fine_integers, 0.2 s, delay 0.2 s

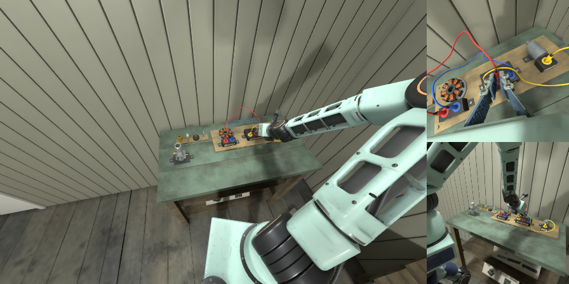R 602 -37 99, 71 12 -70, 14 -99 -3, 11. Base. Camera -4 145 682, 63 9 -77, 14 -99 0
60223,-3663,9905,-28133,-1743,-11833,1053,0,0,0

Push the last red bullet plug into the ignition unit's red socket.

59752,-3463,8296,-28127,-1758,-11822,0,-7,-5,0
